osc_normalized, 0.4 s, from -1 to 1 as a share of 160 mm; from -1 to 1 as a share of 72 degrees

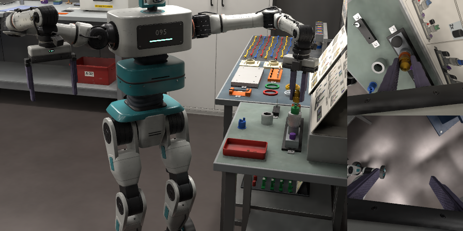R 342 -487 246, 0 0 -100, 0 -100 0, 128. L 482 435 124, 0 0 -100, 89 45 0, 29. Base. Camera 1883 -815 771, -83 42 -37, 45 89 -1

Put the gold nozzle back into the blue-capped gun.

[0.000, 0.000, 0.000, 0.000, 0.000, 0.000, -1.00, -0.002, -0.002, -0.072, 0.000, 0.000, 0.000, 1.00, 0.000, 0.000, 0.000]
